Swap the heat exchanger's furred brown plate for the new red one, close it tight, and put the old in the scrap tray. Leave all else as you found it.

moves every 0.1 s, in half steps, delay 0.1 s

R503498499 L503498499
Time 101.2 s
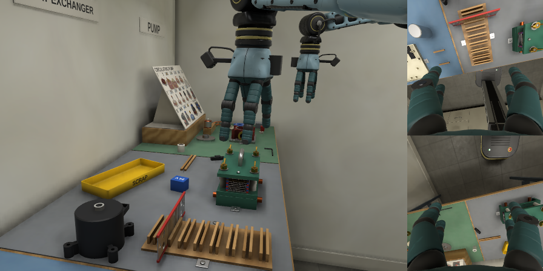C513 R583524494500600500457500410112t519434631i519566631m481566631r481434631e659455493 L518525379500600500543500590112t519566631i519434631m481434631r481566631e553481312

B503497503
B510490510
B520480519
B530471528
B538465535
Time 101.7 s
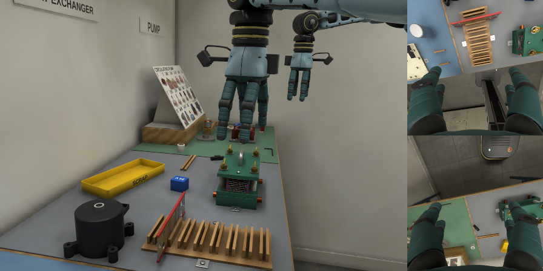C513 R576523497500600501461501408112t519434631i519566631m481566631r481434631e653455498 L516525380500600501539499592112t519566631i519434631m481434631r481566631e553481315

L498502508 B542461539
B544459540
B543460539
B539464536
B532470531
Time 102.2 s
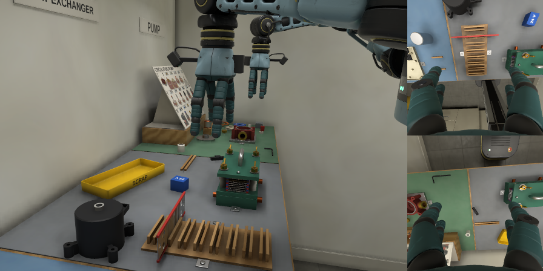C513 R545524514500600500475500403112t519434631i519566631m481566631r481434631e623455524 L503525389500600500525500597112t519566631i519434631m481434631r481566631e551481328

B523477523
B514487513
hold
hold
hold
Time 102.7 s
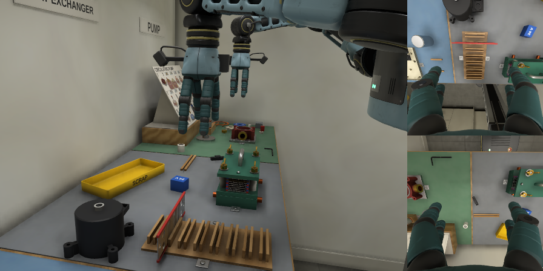C513 R533524518500600500480500402112t519434631i519566631m481566631r481434631e607455535 L498525391500600500520500598112t519566631i519434631m481434631r481566631e549481333

hold
hold
hold
hold
hold
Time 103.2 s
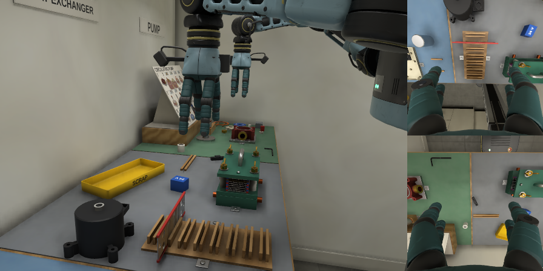C513 R533524518500600500480500402112t519434631i519566631m481566631r481434631e607455535 L498525391500600500520500598112t519566631i519434631m481434631r481566631e549481334

hold
hold
hold
hold
Rt500509500i500491500m500491500r500509500 L520504518502476497500t500490500i500510500m500510500r500490500
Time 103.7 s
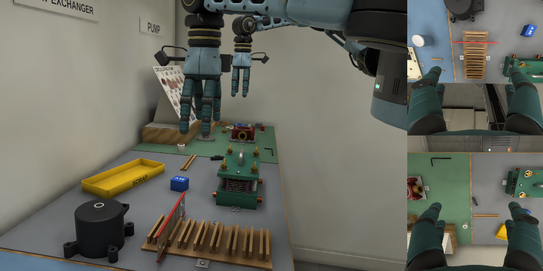C513 R533524518500600500480500402112t519434631i519566631m481566631r481434631e607455535 L498525391500600500520500598112t519566631i519434631m481434631r481566631e549481334

R503496499t500512500i500488500m500488500r500512500 L539510536504450493500t500488500i500512500m500512500r500488500
Rt500511500i500489500m500489500r500511500 L554514551507434492500t500489500i500511500m500511500r500489500
Rt500511499i500490499m500490499r500510499 L556516555507428492500t500489500i500511500m500511500r500489500
Rt500511500i500489500m500489500r500511500 L556516555505428491500t500489500i500511500m500511500r500489500
Rt500511500i500489500m500489500r500511500 L555516554506428490500t500489500i500511500m500511500r500489500
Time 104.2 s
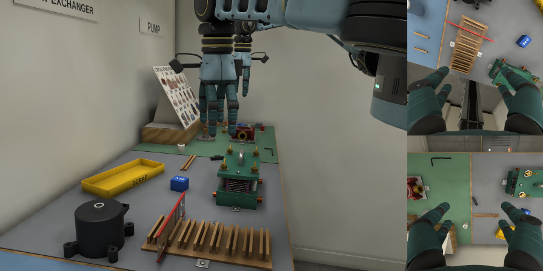C513 R533523518500600500480500402084t519451631i519551631m481551631r481449631e607455535 L507528400504600504480497598085t519550631i519449631m481449631r481551631e548482334

Rt500512500i500488500m500488500r500512500 L555516554506428490500t500489500i500511500m500511500r500489500
Rt500512500i500489500m500489500r500511500 L555516554508428491500t500489500i500511500m500511500r500489500
Rt500512500i500489500m500489500r500511500 L556514555508428491500t500489500i500511500m500511500r500489500e497500505
Rt500505500i500489500m500489500r500511500 L557514553508428491500t500495500i500511500m500511500r500489500e496494511
Rt500504500i500495500m500495500r500505500 L557514553506428490500t500495500i500505500m500505500r500495500e495494513
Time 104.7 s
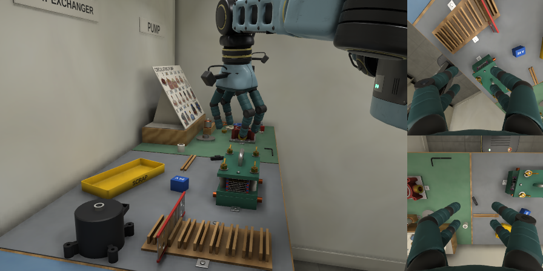C513 R533523518500600500480500402050t519469631i519535631m481535631r481465631e607455535 L519531412506599512431496572051t519532631i519465632m481465632r481535632e547483336

Rt500501500 L555516554506428490500i500505500m500505500r500495500e494502510
Rt500508499i500490498m500490498r500510498 L555516554508428491500t500492499i500510498m500510498r500490498
Rt500501500i500498500m500498500r500502500 L552514550507432492500t500498499i500502499m500502499r500498499
Rt500507499i500489498m500489498r500511498 L539510533506452494500
Rt500498500i500502500m500502500r500498500 Lt500502500i500498500m500498500r500502500
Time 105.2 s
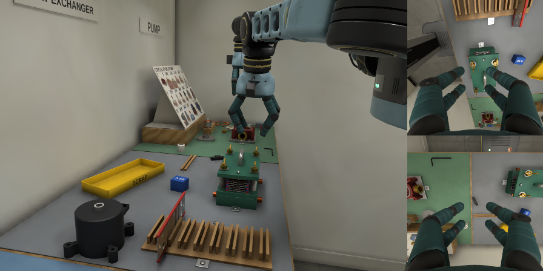C513 R533523518500600500480500402037t519473631i519527631m481527631r481473631e607455535 L530535424504598519404499527037t519526631i519473631m481473631r481527631e546482339

L507500504501492498500
hold
hold
hold
hold
R504498497 L504498497
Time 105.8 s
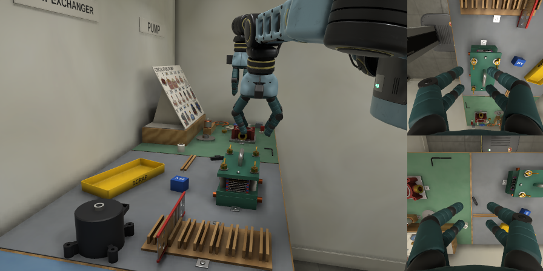C513 R533523518500600500480500402040t519472631i519528631m481528631r481472631e607455535 L531535426504598520402500520040t519528631i519472631m481472631r481528631e546482340

R506498497 L505498496
hold
R504498497
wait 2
R503498499
R507494508
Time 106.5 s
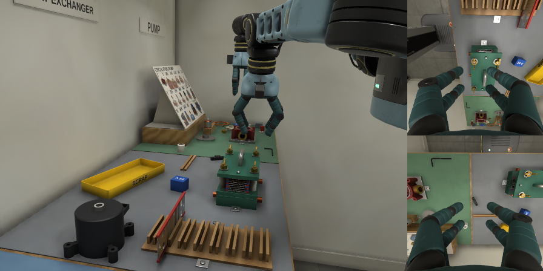C513 R534523518500600500480500402040t519472631i519528631m481528631r481472631e607455535 L532535425504598520402500520040t519528631i519472631m481472631r481528631e546482339

R514488524501500503500
R521482544502502505500
R532476562502502505500e544500516
R542472576501502507500e557500516
R553472585498500508500e571508521
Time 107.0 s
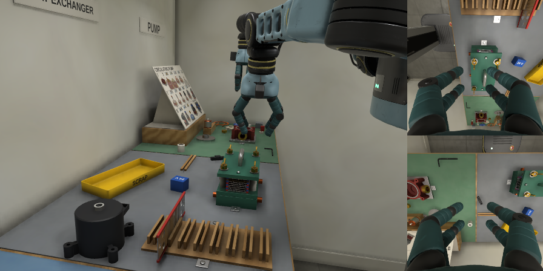C513 R537520526497600500480500402040t519472631i519528631m481528631r481472631e613455537 L532535425504598520402500520040t519528631i519472631m481472631r481528631e546482339

R561478587495498509500e579522526
R569488582491496509500e582536530
R571500570485490510500e582550530
R569516553482482511500e577564530
R558530528479474513500e565580527
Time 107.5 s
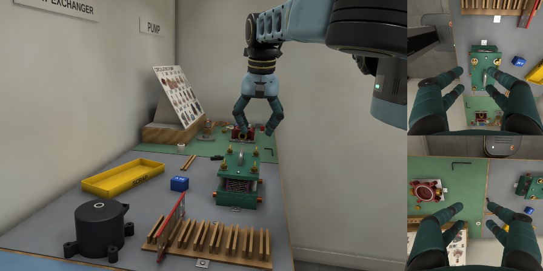C513 R551517544489599492484491402040t519472631i519528631m481528631r481472631e631461544 L532535426504598520402500520040t519528631i519472631m481472631r481528631e546483339

R542542498476464514500e545594525
R520550468475454516500e524604523
R497556441474446518500e500610521
R467564415475442520500e468620516
R441568389478440520500e431628509
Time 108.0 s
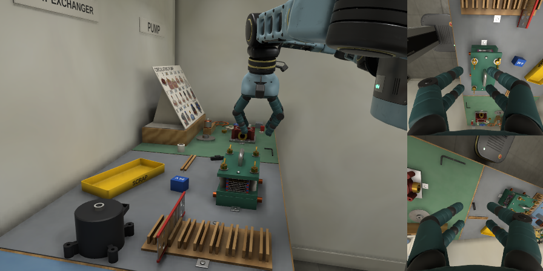C513 R556527540483594469517472406040t519472631i519528631m481528631r481472631e641482549 L532535426504598520402500520040t519528631i519472631m481472631r481528631e546483339

R421562366484438521500e404610499
R413544345491432520500e382578489
R414522335502428522500e368546478
R424506333512426520500e364520469
R437494343518430521500e374498463
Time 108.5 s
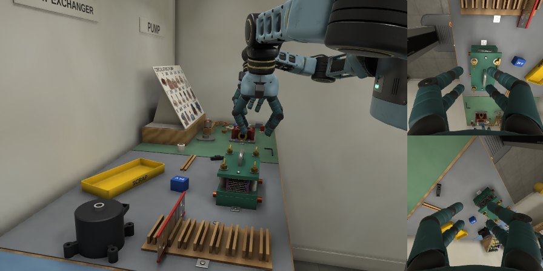C513 R538538509491588454565470430040t519472631i519528631m481528631r481472631e621503549 L532535426504598520402500520040t519528631i519472631m481472631r481528631e546483339

R450488360523434520500e381476458
R464486381526440519500e396466456
R472486402529448518500e415456459
R481486423528456516500e432458462
R487488442524466514500e444464464
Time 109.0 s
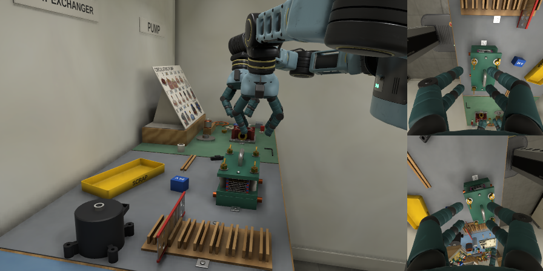C513 R528537482497595469593491465040t519472631i519528631m481528631r481472631e595499540 L532535425504598520402500520040t519528631i519472631m481472631r481528631e546482339

R492490461517474510500e464468475
R496494475512484507500
hold
hold
hold
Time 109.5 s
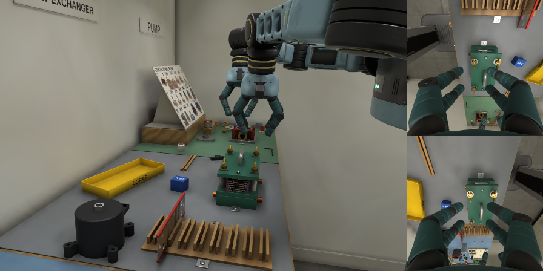C513 R527535475496598480598500480040t519472631i519528631m481528631r481472631e587493534 L532535425504598520402500520040t519528631i519472631m481472631r481528631e546483339

hold
hold
R473524487485500503500 L527526517515500497500
R441550474469500506500 L553552537531500494500
R418570466458502509500 L571570549542500491500
R417574465457502510500 L573574550543502490500
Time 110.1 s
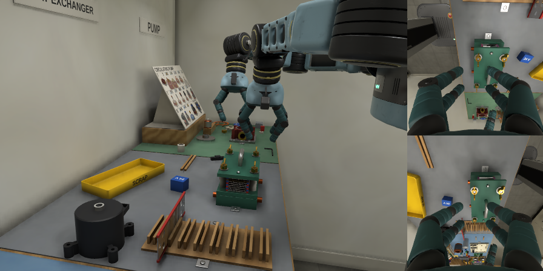C513 R520540472495595469598499480040t519472631i519528631m481528631r481472631e586495533 L537541430506595530402500520040t519528631i519472631m481472631r481528631e546486338

R435580473467502509500 L559578538534502492500
R458582481477502508500 L543580526524502495500e506548490
R481570489 L524568514514500496500e503532499
R497550494 L512550507e500520504
R511528485 L495528513e494512515
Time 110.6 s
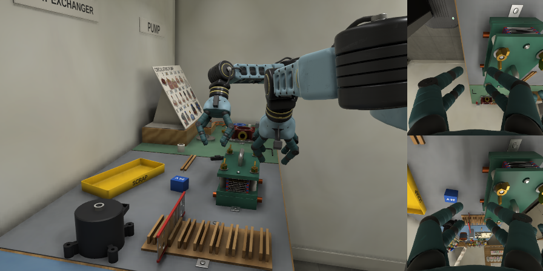C513 R509557467490587451598499479040t519472631i519528631m481528631r481472631e583507528 L547557437511587548402501521040t519528631i519472631m481472631r481528631e547497335

R523512476 L483512522e489508524
R533502475 L472502526e488506525
R540500481i500502501 L464498519t500502501
R541500496i500505501 L463500504t500504501
R538500514 L464500487
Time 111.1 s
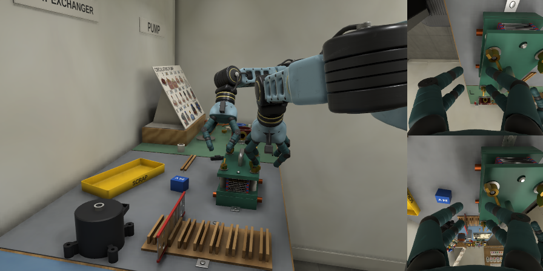C513 R514559463489587451598500479036t519472631i519525630m481528631r481472631e585508529 L542559441511587549402501521038t519526631i519472631m481472631r481528631e546499339

R529500530i500506501 L472500468t500504501
R520498541 L484498454
R505498549i500505501 L501498450
R493498549 L514498451
R479498541 L526500457t500500499
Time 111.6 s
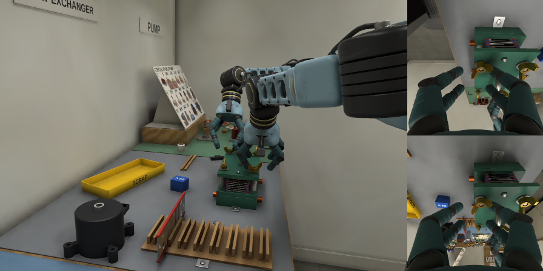C513 R518559470489587451598500479043t519472631i519532632m481528631r481472631e591508535 L537559433511586549402500521043t518531632i519472631m481472631r481528631e548499334

R468500532i500498500 L535500467t500499499
R462498515i500496499 L541500484500500500500t500497499
R462498499i500494499 L544498499t500496499
R467498481i500493499 L539498517t500495499
R475498467i500492499 L531498531t500495499
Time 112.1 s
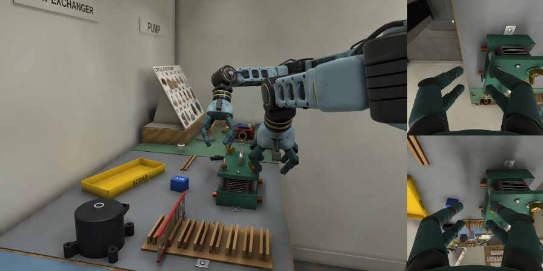C513 R511559475490587451598499479045t519472631i519534632m481528631r481472631e588508532 L545559429510586549402500521043t518531631i519472631m481472631r481528631e552499327

R486498455i500492499 L518498545t500495500
R498498451i500492499 L506500551
R514498451 L489498549
R527498456 L478498543e477494545
R536498468i500502500 L470498529t500502500e485496531
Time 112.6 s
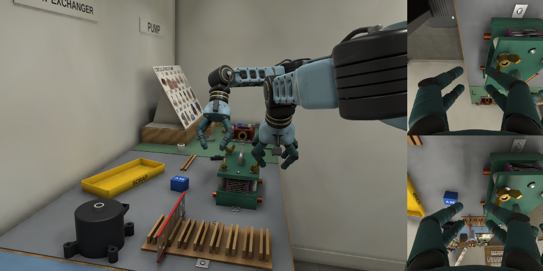C513 R509559465490587451598500479035t519472631i519523630m481528631r481472631e583508528 L546559438511587549402501521036t519525630i519472631m481472631r481528631e548500335

R542500482i500504501 L463500516t500503501
R543500501i500506501 L463500497t500505501
R539502517i500508502 L464500482t500505501
R528500532i500509502 L474500465t500505501
R518500542 L486500455
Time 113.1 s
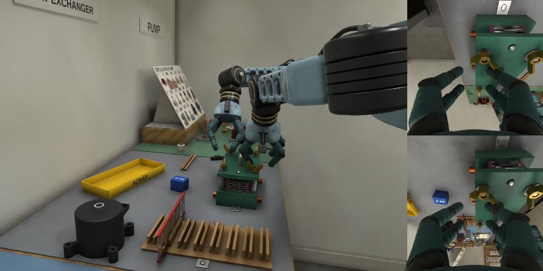C513 R517559464489587451598500479037t519472631i519525631m481528631r481472631e587508532 L538559439511586549402500521039t519527631i519472631m481472631r481528631e546499339

R504498550i500506501 L501500450t500503500
R490498550 L514500451
R477498540 L528498458
R470498529i500499499 L534498468t500498499
R477498517i500496499 L528498483t500496499
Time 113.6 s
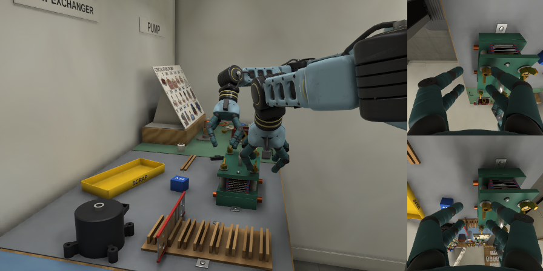C513 R516559474490586451598500479046t519472631i519535632m481528631r481472631e591508535 L540559430511586549402500521045t518533632i519472631m481472631r481528631e551499330

Ri500494499
Ri500492499 Lt500495500
Ri500492499
Ri500492499 Lt501495500
Ri500492499 L503500499
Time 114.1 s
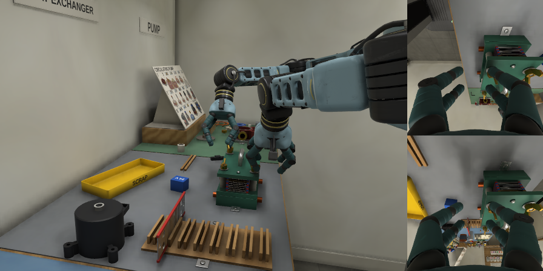C513 R513559476490587451598500479043t519472631i519532631m481528631r481472631e589508534 L542559428511586549402500521041t518529631i519472631m481472631r481528631e552499327

R495498497i500493499 L509500500
R482498492i500494499 L523500504
R473498483 L532498513
R473498471 L532498525t499498499
R480498461 L525498537
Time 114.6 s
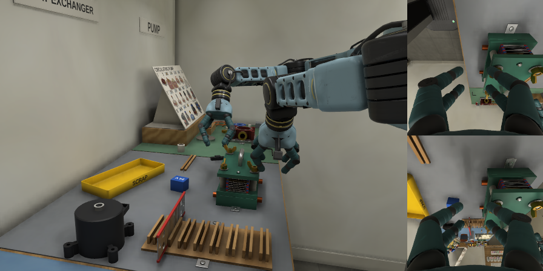C513 R510559474490587451598500479039t519472631i519527631m481528631r481472631e587508532 L545559430511586549402500521039t520527631i519472631m481472631r481528631e552499328

R491498454 L512500548
R507500451i500499500 L498498549t499500500e473496549
R522500453i500502500 L483498546t499501501e476498546
R534498464i500504501 L471498534t499503501
R541498477i500505501 L464498523t500504501
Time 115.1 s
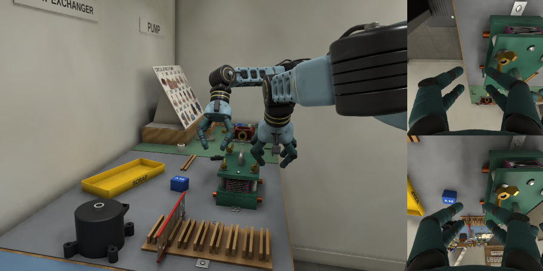C513 R510559464489587451598500479034t519472631i519523630m481528631r481472631e583508528 L545559439511587549402501521036t518525630i519472631m481472631r481528631e547499336

R542500494i500506501 L460500505t500505501
R541502509i500507501 L463500488
R534500526i500508502 L470500472t500504501
R523500541i500508502 L482500458t501503500
R510498547 L495500451
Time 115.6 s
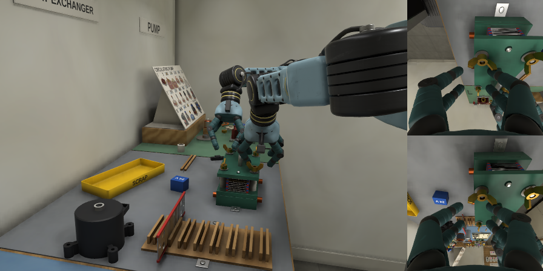C513 R518559465489587451598500479039t519472631i519528631m481528631r481472631e588508532 L537559438511586549402500521041t518529632i519472631m481472631r481528631e546499338

R498500549 L509500448
R483498543 L521498454
R470498536 L532498463t500499500
R463498521i500497499 L540500479t500497500
R460498505i500494499 L542500494
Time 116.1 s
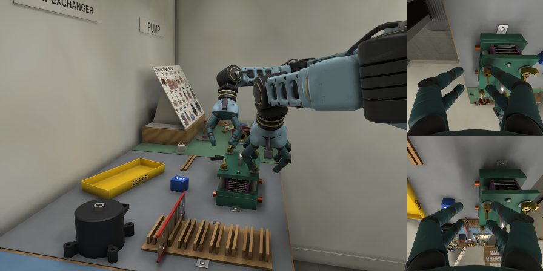C513 R515559475490586451598500479047t519472631i519535632m481528631r481472631e591508535 L540559429510586549402500521044t519532632i519472631m481472631r481528631e551499329

R464498487i500493498 L540500511t500495499
R470498472i500491498 L533498528t500495499
R481498460i500491498 L523498541t500495499
R495498451i500492499 L511498550e472498546
R510498450i500494500e488498489 L495498550
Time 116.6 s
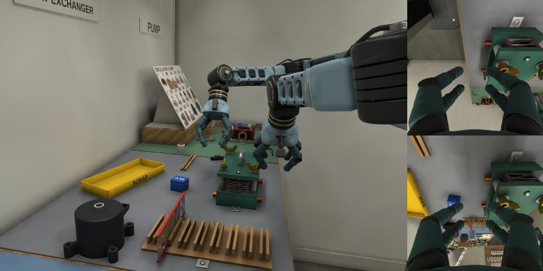C513 R508559471490587451598500479040t519472631i519528630m481528631r481472631e584508529 L547559433511587549402500521039t519527631i519472631m481472631r481528631e550499330

R524498454e497496498 L483498546
R534498464i500500501 L471498534
R542498478i500503501 L465500522t499503501
R542500494i500506501 L461500504
R540500511i500508501 L462500486t500505501
